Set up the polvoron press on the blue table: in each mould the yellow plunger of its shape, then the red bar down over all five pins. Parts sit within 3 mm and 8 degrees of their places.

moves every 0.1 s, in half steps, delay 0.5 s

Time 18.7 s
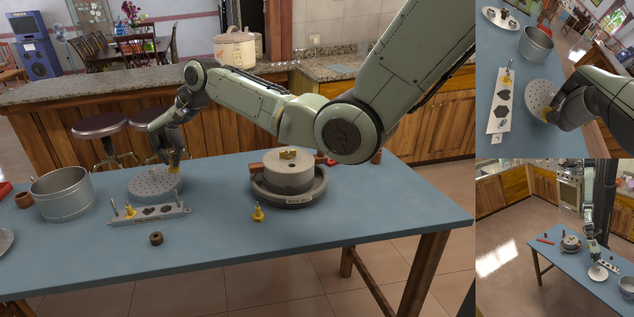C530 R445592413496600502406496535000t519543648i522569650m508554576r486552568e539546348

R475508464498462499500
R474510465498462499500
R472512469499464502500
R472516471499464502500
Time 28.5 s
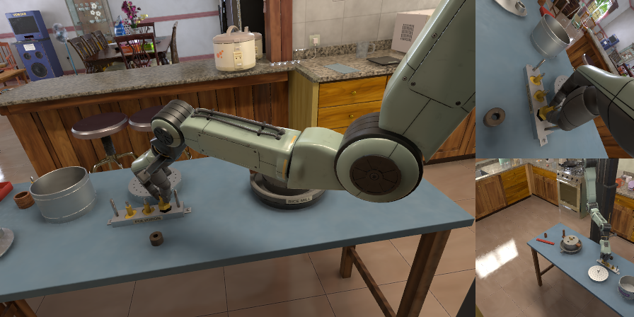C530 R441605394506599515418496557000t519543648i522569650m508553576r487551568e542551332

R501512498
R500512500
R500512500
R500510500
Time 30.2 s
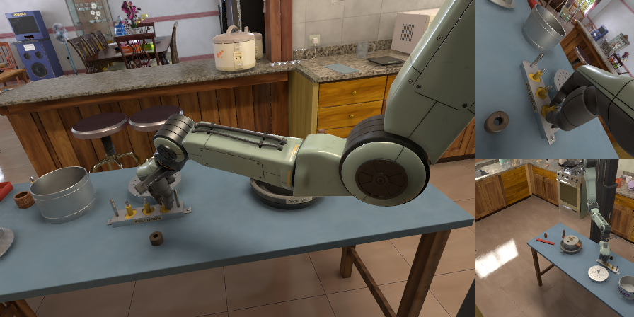C530 R442610394503599515426493566002t520541649i522571651m508554575r487552567e543552331

R515430513t499499500i499500500m500499506r500498509
R538432529498504499500t499499500i499501499m500499509r500499507
R562440544496506499500t500496500i499503499m500500506r500500506
R575448554496506499500t500492500i499508499m500500506
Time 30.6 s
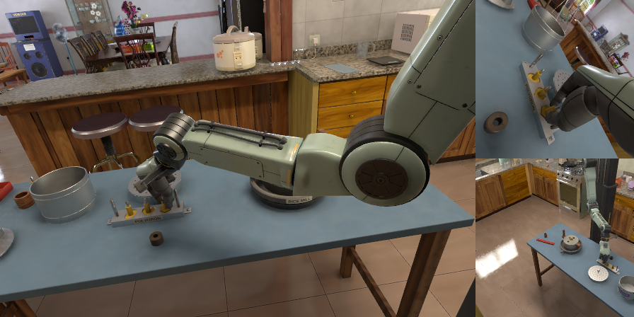C530 R442607394503599515426492566005t520540649i522573651m508554575r487552567e543552331

R582456558496508499500i499507500
R585464558496508499500m500500502
R588470557496506499500
R589474556497506500500m500500501
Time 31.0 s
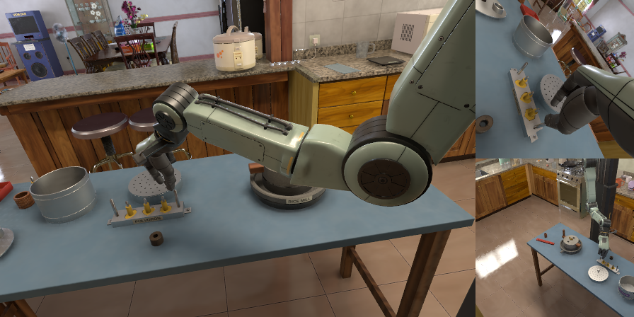C530 R448592398504599514427493568009t519536649i521577650m508552584r487549576e546552332

R590476554497508500500
R593480554497508497500
R594484552497508497500
R595488548497508500500
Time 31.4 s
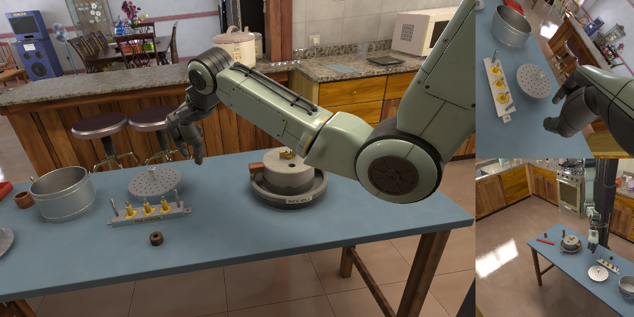C530 R466583410504599511431495572021t519528649i520584650m508553589r487549579e553554334

R597492547497506500500
R599498543497506500500
R599504541497508500500
R601510538498508499500
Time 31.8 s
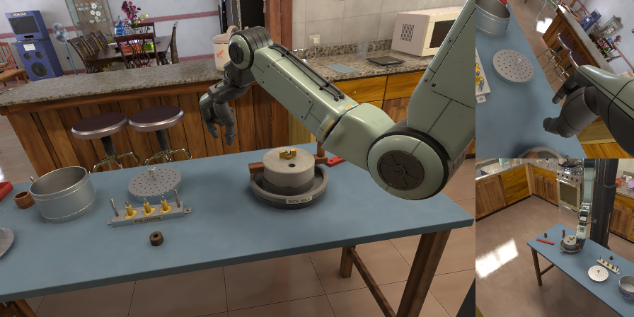C530 R487578422504600508435497576021t519528649i520584650m508553589r487549579e558554337

R600514536498506499500
R601520532497506500500
R601524529497508500500
R600530526499508502500
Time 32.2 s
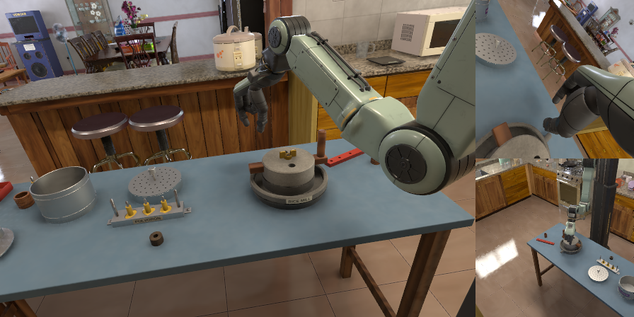C530 R509577432503600505439498579021t519528649i520584650m508553589r487549579e564555338

R599534525500506500500
R599540522498506499500
R598544519497508500500
R595548517499508502500
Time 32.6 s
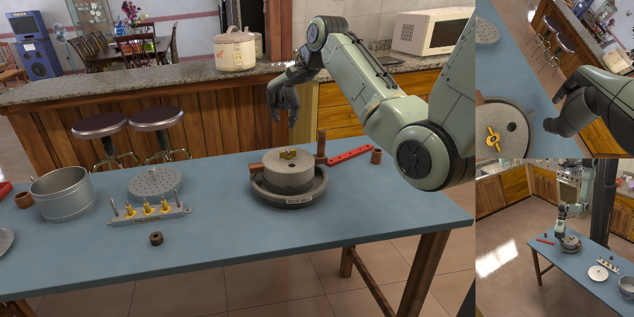C530 R531580440503600503443499582021t519528649i520584650m508553589r487549579e570555338

R592550514500508500500
R588554510500506500500
R579554508500506500500
R556544508500506500500
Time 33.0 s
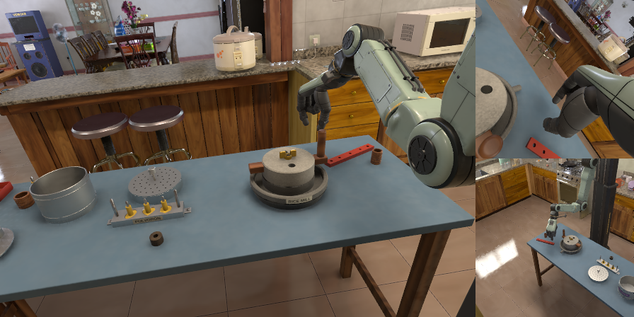C530 R553589445502600501447500585021t519528649i520584650m508553589r487549579e574555339

R533530504
R514514502
R503504500
hold
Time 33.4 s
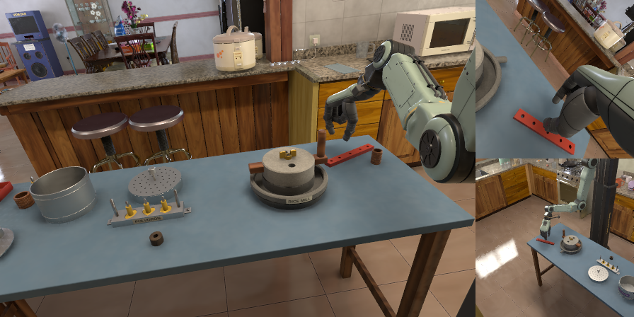C530 R573600448500600500451500587021t519528649i520584650m508553589r487549579e579555340

hold
R500518500
R500536500t500505499i500496499m500500499
R498538499t500501500i500499500m500500501
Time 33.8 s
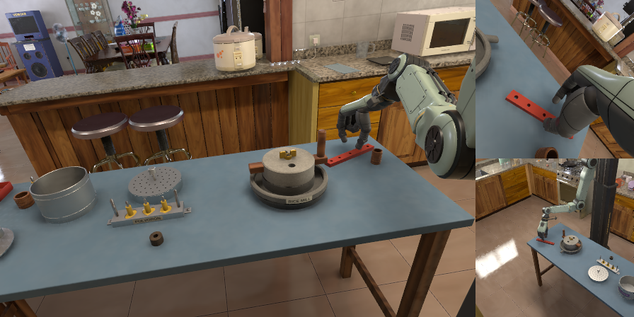C530 R580606449500600500453500588021t519528649i520584650m508553589r487549579e580554340

R498530499t500502500i500499500m499500500
R500524500t501506499i501494499m500500499r500500499
R500518500t500502500i500499500m500500501r500500501
Rt500503500i500497500m500500501
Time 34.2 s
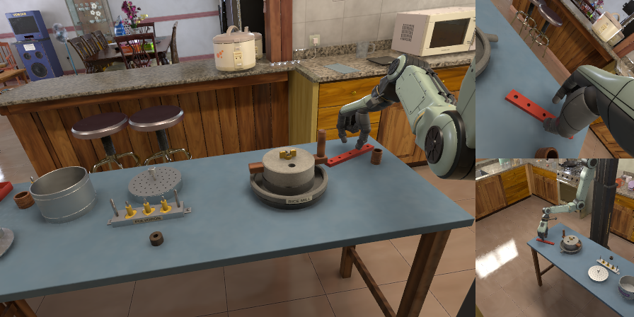C530 R580609449500600500453500588021t519528649i520584650m508553589r487549579e580555340

Rt500502501i500499501m500500501
hold
Rt499503500i500497500
Rt499505500i500495500
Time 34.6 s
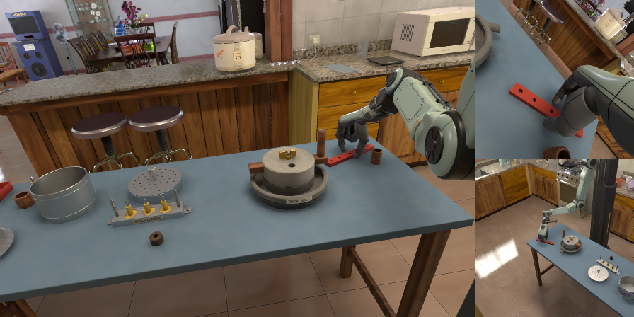C530 R580615449500600500453500588014t520533648i521580649m508552589r487549579e580555340

Ri500495500
Rt500500499
Rt501506498i501494498m500500499r500500499
R500500500t501514496i502487496m500500496r500500496
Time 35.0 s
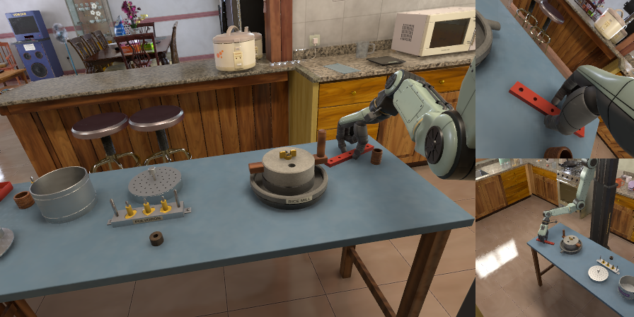C530 R580615449500600501453500588012t520534649i521580650m508552590r487549580e580555340

R498484499t502520494i503482494
R494464501m500500496r500500496
R474442507500502500500t502519494m500500496r500500497
R449430512500504500500i503482494m500500496r500500497
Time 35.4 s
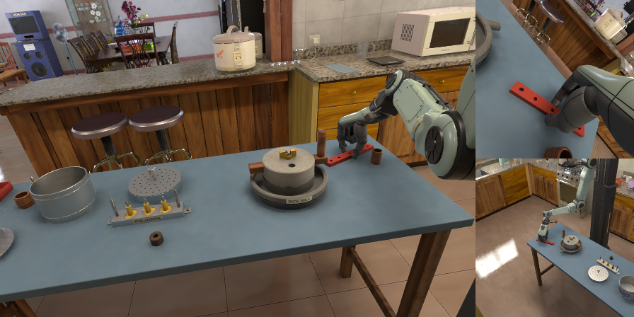C530 R580615449500600501453499588010t519535649i520577651m508552590r487549580e580555340

R427432512502504501500m500500496r500500497
R413442511502506501500m500500496r500501497
R405452504502508501500
R402456499503506503500m500500496r500501497
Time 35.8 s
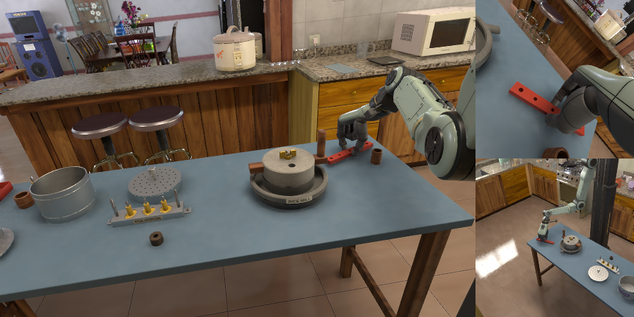C530 R578610449500600500454500589007t519538648i521576650m508553585r487549576e579555340

R401464493503506503500
R400468489502506501500m500501497r500501497
R399472484502506501500
R397476480503508503500
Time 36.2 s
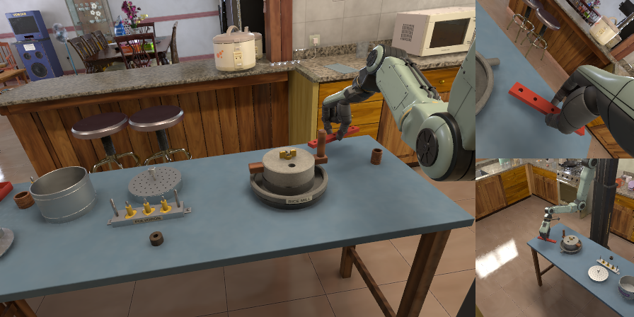C530 R561596451500600502457499590007t519538648i521576650m508553580r487549572e575555340

R400480474500508503500
R399482471500506503500
R399484468502506501500
R403488463500506500500
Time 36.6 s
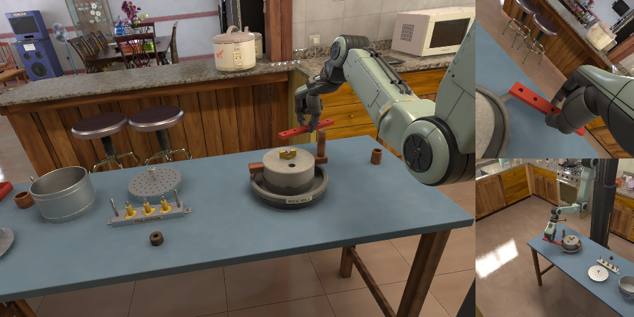C530 R539588449499600503462497592008t519538648i521576650m508553577r487551569e569555340

R403490461499506502500
R402494458500506503500
R403494453500506500500
R405496452500506500500
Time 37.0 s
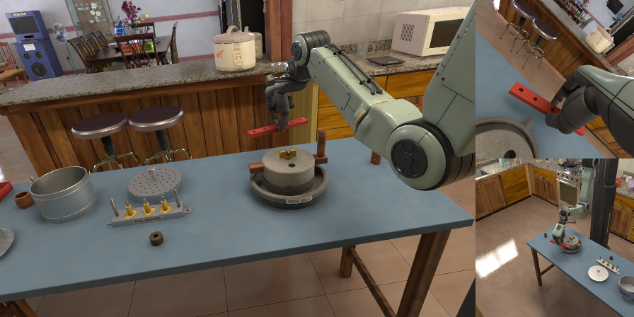C530 R517584444499600504468495595008t519538648i521576650m508554576r487551568e563554339

R406498450499506502500
R409498447499506502500
R410500446497506500500
R411502444497506500500
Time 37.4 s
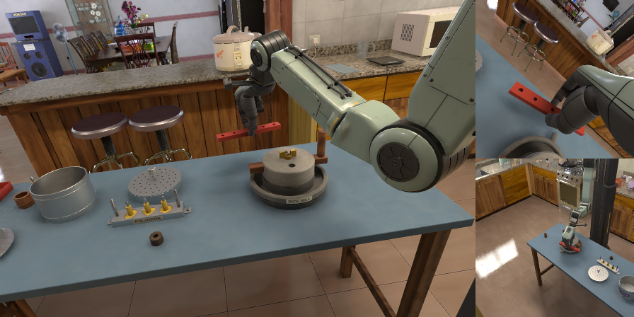C530 R495582435499600505473495596008t519538648i521576650m508554576r487551568e556553339

R410504443497506500500
R411504441497506500500
R415506440497506500500
R416508438497506500500t503518495r500501499
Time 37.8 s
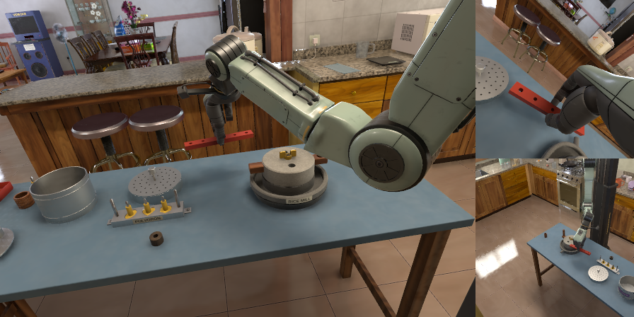C530 R474582423499600504478495597008t519538648i521576650m508554576r487551568e547551338

R416512438497506500500
R419518438497506500500
R431528445499504502500
R448534456499502502500
